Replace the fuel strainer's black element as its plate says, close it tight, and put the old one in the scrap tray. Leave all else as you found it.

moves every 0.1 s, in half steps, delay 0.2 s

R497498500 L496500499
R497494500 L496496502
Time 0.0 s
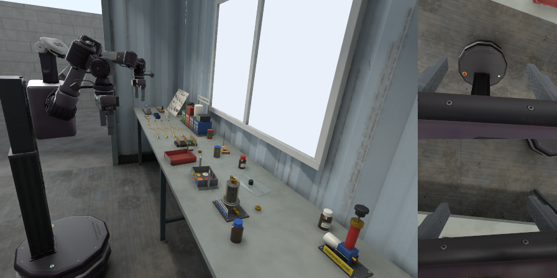C519 R413572449500600500442500582110e369502514 L395572614500600500558500418110e316510610

R497486500e503488500 L496486502e505490496
R496474502e504474501 L496474499e504476501
R494462501e503464500 L496462499e506466499
R496452499e498458496 L494454501e506462492
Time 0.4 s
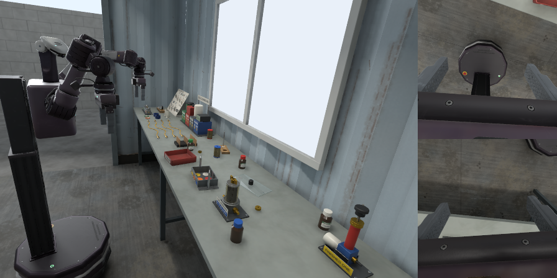C519 R413569449499600500442500582110e369499514 L395568614500600500558500418110e316507610

R497446500e496456495 L496448502e505460486
R497450500e498458496 L497450500e505462486
R497456500e501460498 L496456499e505464494
R497458500e503460500 L496460499e504464498
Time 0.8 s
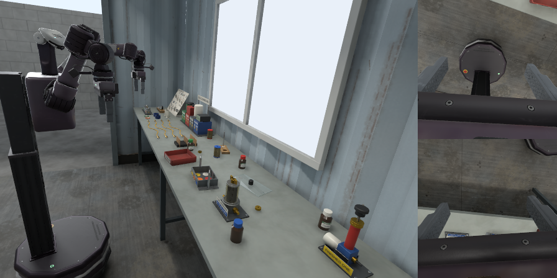C519 R413558449500600500442500582110e368489513 L395557614500600500557500418110e316497608

R496458502e503460500 L496460502e504462498
R494458501e503460500 L496460502e505462496
R496460499e504462498 L494460501e506464499
R496460499e504462498 L496460499e506464499
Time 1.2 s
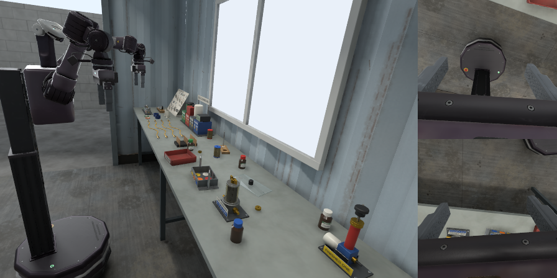C519 R413547449500600500442500582110e368480513 L395547614500600500558500418110e316488608

R497460500e503462500 L497460500e505464496
R497460500e503462500 L496460499e505464496
R496458502e501460498 L496458499e505464496
R496458502e503460500 L496458502e505462496
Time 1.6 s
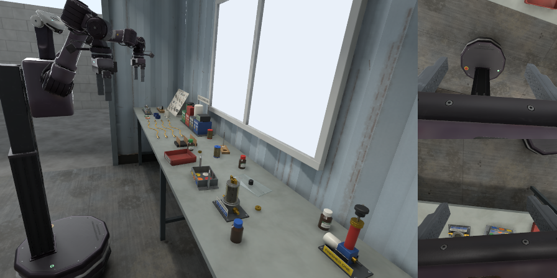C519 R413540449500600500442500582110e368471513 L395539614500600500558500418110e316479608

R494464501e509464502 L494466501e505464504
R496476499e510472503 L494478501e506472509
R497488500e507486500 Le506488505
hold
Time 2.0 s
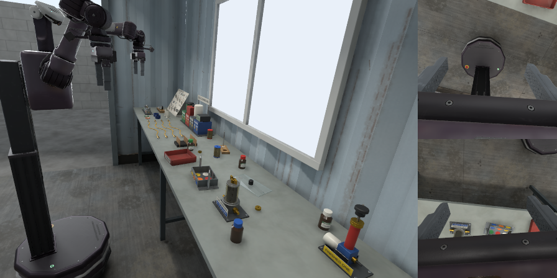C519 R413533449499600500443500582110e369463514 L395532614500600500558500418110e316470610

hold
L496496499
hold
hold
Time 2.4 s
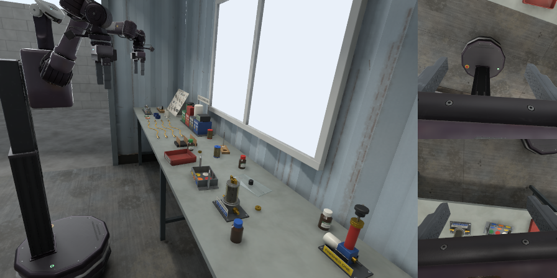C519 R413532449499600500442500582110e369462514 L395532614500600500558500418110e316470610

B502497498
B505492495
R500500500 B509487491
B513481487
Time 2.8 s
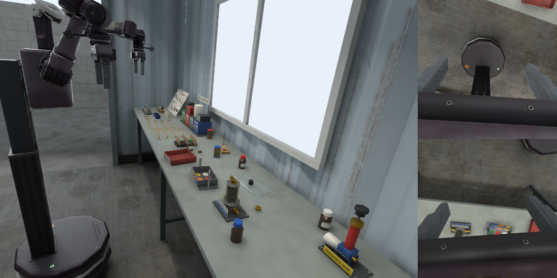C519 R413532448500600500443500582110e371462512 L396532613500600500557500418110e318470609

B517475483
B521469480
B524465477
B526461473
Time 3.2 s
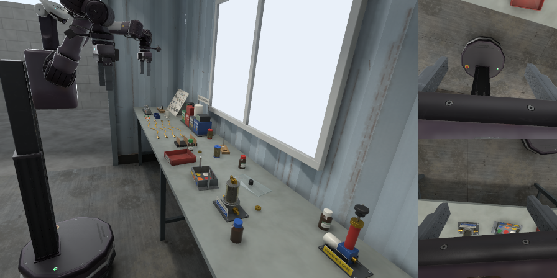C519 R421532437500600500447500585110e381462504 L412532603500600500553500415110e334470602

B528457470
B530453469
B532450467
B534447465
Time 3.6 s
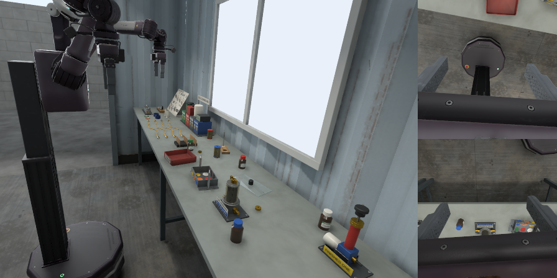C519 R432532417500600500455500589110e399462487 L438532582500600500545500411110e360470589

B536445463
B536444463
B536443463
B537443462
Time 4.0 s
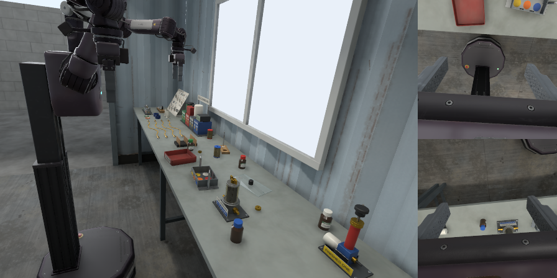C519 R444532390499600500465500594110e418462463 L469532554500600500535500406110e392470570

B537444462
B535445463
B534447465
B533449466
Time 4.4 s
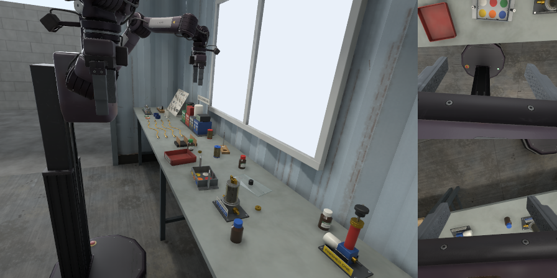C519 R453532361500600500477500597110e436462437 L497532520500600500523500403110e421470546

B531452468
B529456470
B527460473
B524464476
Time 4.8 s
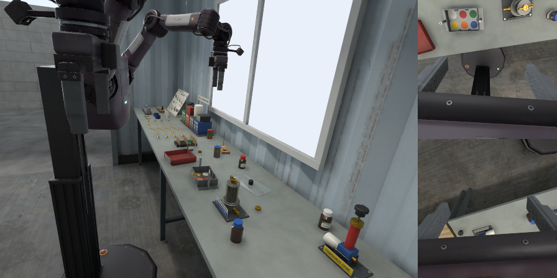C519 R457533335500600501487499599110e448462413 L517532489500600500513500401110e445470523

B520469480
B517474483
B514480486
B510485489
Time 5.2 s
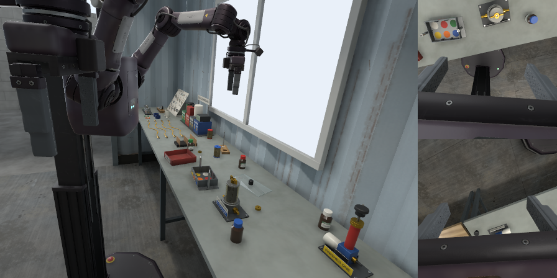C519 R459533317500600501493499600110e455462396 L529532468500600500507500400110e459470506

B506491494
hold
hold
hold
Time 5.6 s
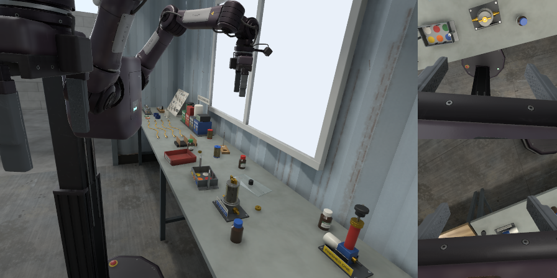C519 R459533312500600501495499600110e457462391 L532532461500600500505500400110e463470501

hold
hold
hold
L499500502
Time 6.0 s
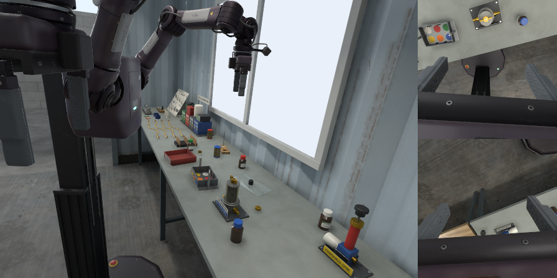C519 R459532313500600500495500600110e457462391 L532532462500600500505500400110e463470500

L498502513
L500510527500502500500
L503520540499506502500
L504528548499508504500
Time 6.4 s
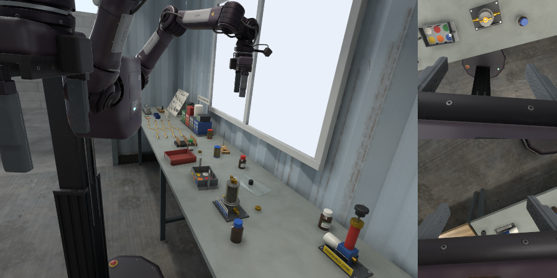C519 R459532312500600500495499600110e457462391 L533533463500600500504500400110e464470502

R498498503 L507536558499508504500
L508546566500510503500e526518555
L504556575500512503500e529524564
L498564583499514504500e524526571
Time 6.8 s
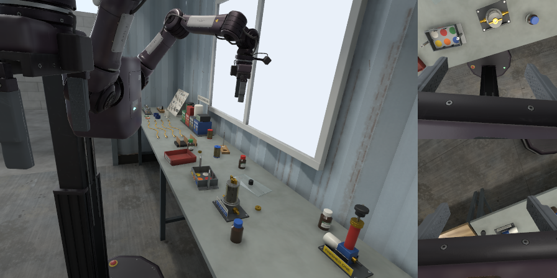C519 R459532313500600500495500600110e457462391 L535541476497600500497500400110e468472513

L491572588499516504500e521532578
L487578590499518504500e520540583
L481582588498520503500e515546586
L474584585499520502500e507552588
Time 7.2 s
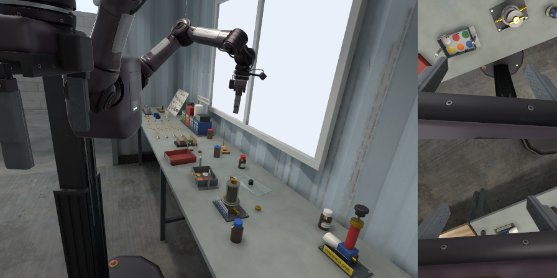C519 R459532313500600500495500600110e457462391 L534558495493600500485499401110e472479532

L467584580500520500500e500556587
L461584576498520499500e491558586
L457580570498520499500e484560581
L454576565497518498500e476562575
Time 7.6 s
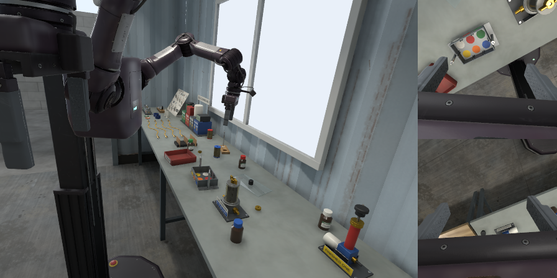C519 R459532313500600500495500600110e457462390 L526579514493600500468497405110e471491553

L451570558498518496500e472560567
L452562551498516496500e467556560
L455552544499514494500e464546551
L457546538501512496500e466544542
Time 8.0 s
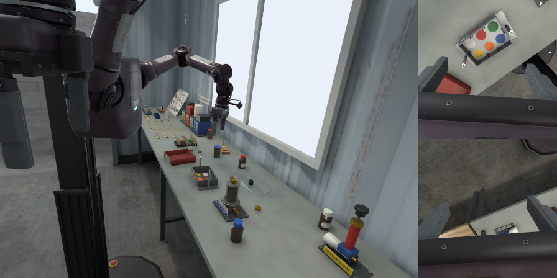C519 R459532313500600500495500600110e457462390 L517593525495600499456497410110e464504569

L460538530501512496500e470542533
L468530523501510496500e472532527
L474522518501506496500e478524519
L479516514501504498500
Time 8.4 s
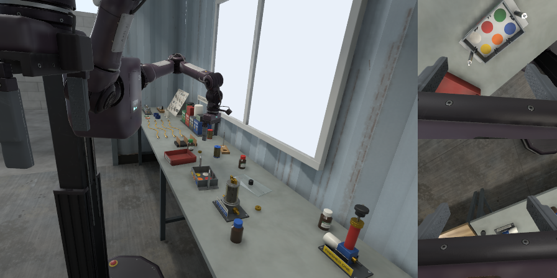C519 R459532313500600500495500600110e457462390 L509602532499600500448499414110e456513578

L486508509
hold
hold
hold
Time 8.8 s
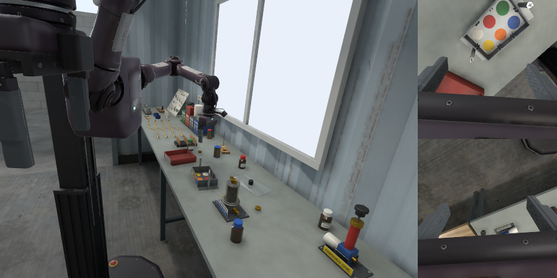C519 R459532313500600500495500600110e457462390 L506604534499600500447500415110e453515580

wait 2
L496498502
hold
L496498502
hold
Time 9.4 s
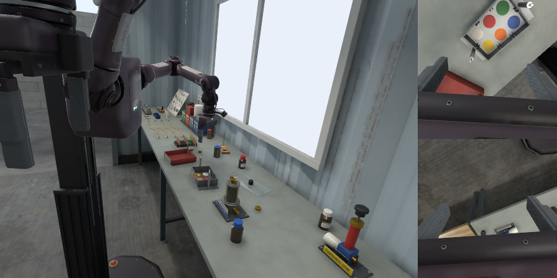C519 R459532313500600500495500600110e457462390 L506604534499600500447500415110e453515580

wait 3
R496500499499500502500
R492502497499502504500
R488502496498502506500
R486502495498502506500
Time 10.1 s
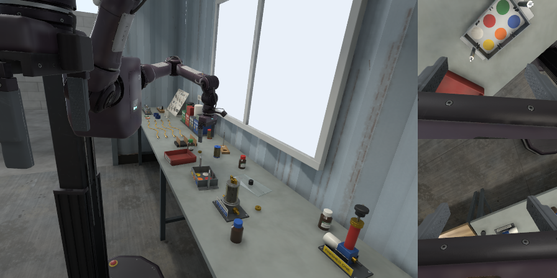C519 R459532313499600500495500600110e458462390 L506604534499600500447500415110e452515580

R484502495498502509500
R480502493497502510500
R479502492496504512500
R474502491496504515500
